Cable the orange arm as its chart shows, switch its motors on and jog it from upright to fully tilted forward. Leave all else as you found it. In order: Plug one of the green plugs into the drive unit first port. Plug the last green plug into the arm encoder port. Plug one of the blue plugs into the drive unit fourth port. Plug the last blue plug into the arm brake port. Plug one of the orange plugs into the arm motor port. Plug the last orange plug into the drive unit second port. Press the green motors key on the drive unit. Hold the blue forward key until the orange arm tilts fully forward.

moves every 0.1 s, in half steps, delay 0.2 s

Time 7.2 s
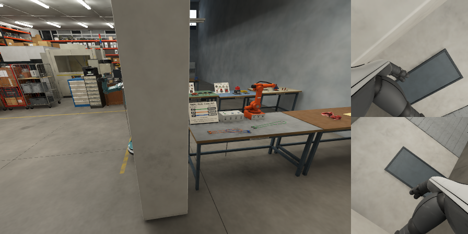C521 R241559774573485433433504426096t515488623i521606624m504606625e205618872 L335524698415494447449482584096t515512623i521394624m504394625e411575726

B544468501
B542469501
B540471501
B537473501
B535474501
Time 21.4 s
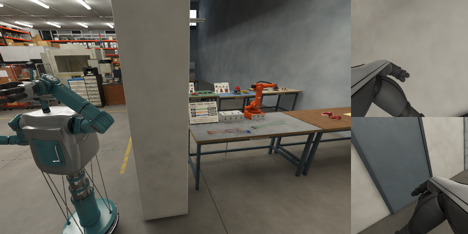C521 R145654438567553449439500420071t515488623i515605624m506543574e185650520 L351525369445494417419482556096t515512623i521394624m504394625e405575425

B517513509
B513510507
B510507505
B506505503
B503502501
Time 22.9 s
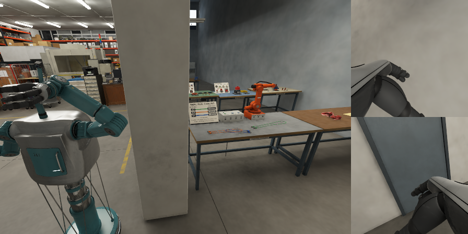C521 R167654395573553458450500413071t515488623i515605624m506543574e196650483 L379524353456493411412482545096t515512623i521394624m504394625e426575415

B536526540
B539528543
B542531547
B544533550
B546534552
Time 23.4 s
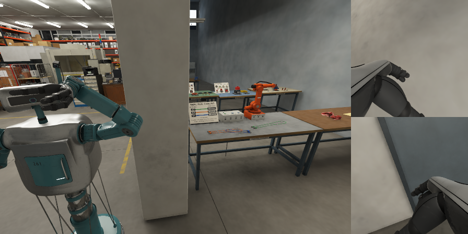C521 R193654356579553469464500407071t515488623i515605624m506543574e208650448 L410524346470494405407482531096t515512623i521394624m504394625e446575414

B548536555
B551538557
B553540559
B554541561
B555542563
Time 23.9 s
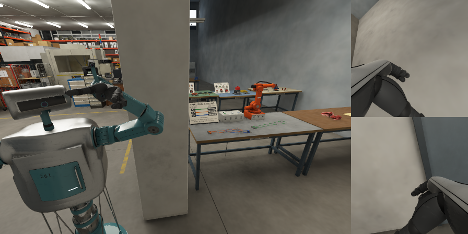C521 R239654310584553486484500401071t515488623i515605624m506543574e234650404 L453524345490494401402482511096t515512623i521394624m504394625e474575419

B557543565
B558544566
B558544567
B559545567
B560545567
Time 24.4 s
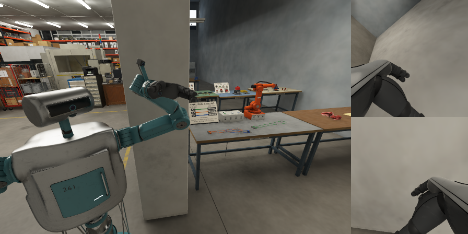C521 R304655268584553507508500400071t515488623i515605624m506543574e275650359 L503525354514494401403482487096t515512623i521394624m504394625e504575431

B560545568
B559546568
B559546567
B559545566
B558544566
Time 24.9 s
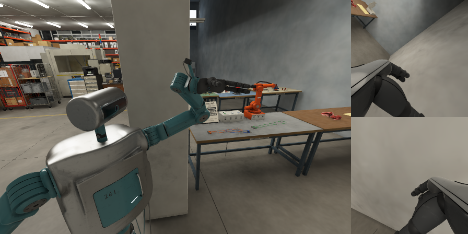C521 R381655243580553529534500406071t515488623i515605624m506543574e330650323 L551525377539494408409482462096t515512623i521394624m504394625e533575451

B557543565
B556542564
B554541562
B553540560
B551538558
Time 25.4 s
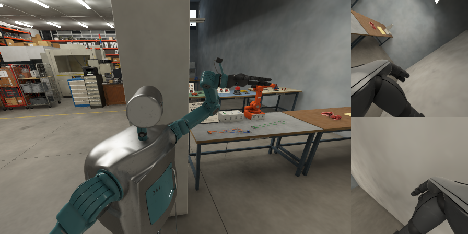C521 R451654238571553546554500416071t515488623i515605624m506543574e390650303 L587525406559494419420482443096t515512623i521394624m504394625e555575478

B549536555
B547535553
B545533550
B542531548
B540529545
